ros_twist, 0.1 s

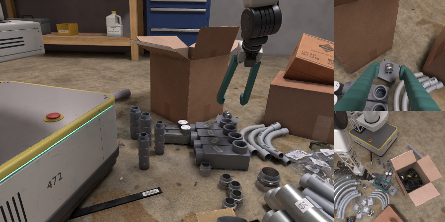R 703 -605 184, 57 14 -81, 24 -97 0, 70. Camera -346 -636 545, 88 28 -39, 31 -95 2

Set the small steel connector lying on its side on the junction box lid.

finished: true
